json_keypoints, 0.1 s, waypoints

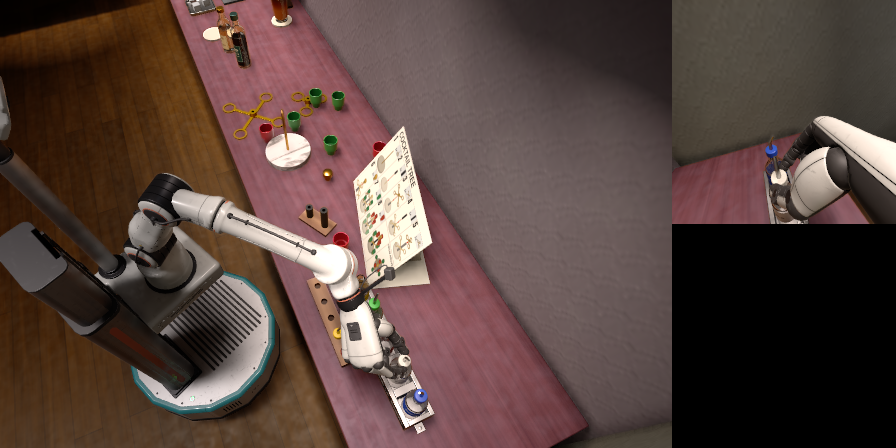R 248 -775 196, 33 -55 -77, -86 -52 0, 11, tips 22 43 176, 22 87 177, 9 64 89, -14 61 80, -31 60 72. Base. Camera -50 -840 1235, 40 35 -85, 65 -76 -1
{"arm": {"points": [207.9, -709.5, 287.5, 261.2, -767.5, 195.6, 234.9, -783.3, 195.5], "thumb": [22.1, 43.5, 176.0], "index": [22.0, 86.7, 177.4], "middle": [9.0, 64.3, 89.2], "ring": [-14.4, 60.8, 79.6], "little": [-31.4, 59.7, 72.4]}, "base": [0.0, 0.0, 0.000]}

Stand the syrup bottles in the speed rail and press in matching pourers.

{"arm": {"points": [207.6, -709.5, 277.8, 256.1, -770.8, 186.1, 238.9, -781.1, 186.1], "thumb": [26.1, 71.5, 167.0], "index": [26.4, 59.3, 166.9], "middle": [8.7, 63.5, 89.7], "ring": [-14.5, 60.9, 79.1], "little": [-31.2, 59.6, 72.9]}, "base": [0.0, 0.8, 0.000]}
